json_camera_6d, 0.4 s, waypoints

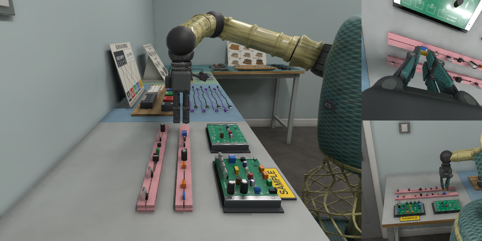R 2 -13 806, 0 95 32, -1 32 -95, 17. Camera 327, -1 -95 -32
{"arm": {"position": [0.002, -0.013, 0.806], "rotation": [1.000, 0.001, -0.014, -0.013, 0.320, -0.947], "gripper": 0.017}}

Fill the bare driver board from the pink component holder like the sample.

{"arm": {"position": [0.101, -0.010, 0.810], "rotation": [1.000, -0.011, -0.018, -0.013, 0.322, -0.947], "gripper": 0.000}}
